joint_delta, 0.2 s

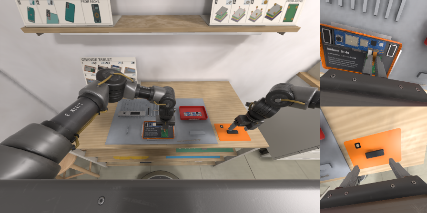R joints 98 66 -124 109 -64 -5 -50, 415 -472 80, 0 0 -100, 1 -100 0, 86. L joints 81 -7 -111 83 -69 -6 1, 447 -30 26, 0 1 -100, 0 -100 -1, 9. Torso joints 780. Base. Head 0 52. Camera 125 0 669, 61 0 -79, 0 -100 0

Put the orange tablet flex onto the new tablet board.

L498499498501502493502506 B500500500
